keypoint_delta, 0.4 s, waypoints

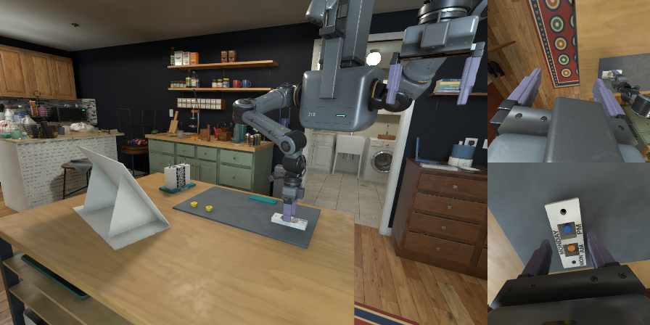R 196 387 794, 1 100 -1, 44 0 90, 63. L 336 -38 432, 0 100 0, -73 0 69, 94. Base. Camera 432, 1 23 97, 100 -5 0

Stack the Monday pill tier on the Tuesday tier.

R500516502498501500498501500 L500500500 B500500500
